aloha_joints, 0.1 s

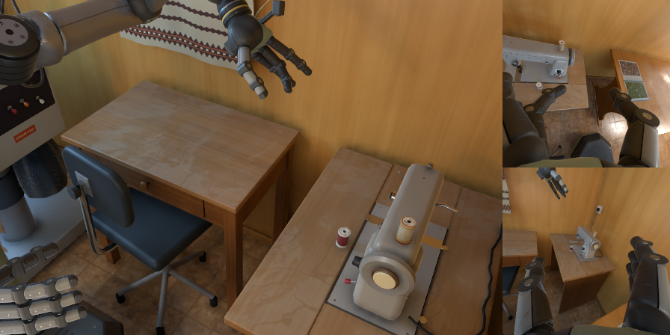R joints 16 36 -1 134 -56 -3 138, 498 -56 427, 46 88 -9, 85 -41 34, 126, tips 0 -75 145, 23 74 147, 0 74 147, -23 74 147. L joints 55 84 -19 108 -73 7 -154, 577 426 492, 72 -32 -61, -16 -94 31, 67, tips 0 45 145, 23 -102 129, 0 -39 147, -23 -102 129. Torso joints 695. Camera 901 -250 932, -37 66 -65, 87 49 1
[0.965, 1.459, -0.336, 1.880, -1.276, 0.130, -2.696, 0.53, 0.000, 0.045, 0.145, 0.023, -0.102, 0.129, 0.000, -0.039, 0.147, -0.023, -0.102, 0.129, 0.284, 0.635, -0.026, 2.340, -0.970, -0.052, 2.417, 1.00, 0.000, -0.075, 0.145, 0.023, 0.074, 0.147, 0.000, 0.074, 0.147, -0.023, 0.074, 0.147, 0.695]

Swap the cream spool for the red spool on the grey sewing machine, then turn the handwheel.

[1.087, 1.347, -0.509, 1.778, -1.258, 0.034, -2.731, 0.44, 0.000, 0.040, 0.145, 0.023, -0.101, 0.130, 0.000, -0.024, 0.145, -0.023, -0.101, 0.130, 0.279, 0.636, -0.023, 2.342, -0.969, -0.050, 2.415, 1.00, 0.000, -0.075, 0.145, 0.023, 0.074, 0.147, 0.000, 0.074, 0.147, -0.023, 0.074, 0.147, 0.696]
